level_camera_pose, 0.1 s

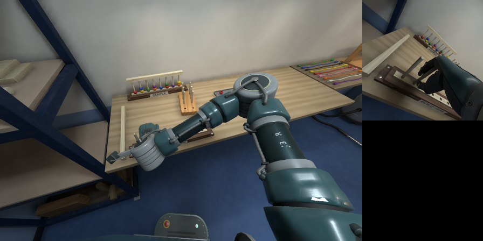R -144 464 289, -6 96 26, -28 -27 92, 14, tips 15 33 124, 23 61 125, 6 63 126, -10 41 65, -22 40 59. Base. Camera 1417, 0 76 65, 100 0 0
R464616322494596526472473592014t500500500i500500500m500500500r500500500l500500500 B500500500

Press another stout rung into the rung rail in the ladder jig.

R464605322495598521472479594013t500500501m500499500r500499501l501499501
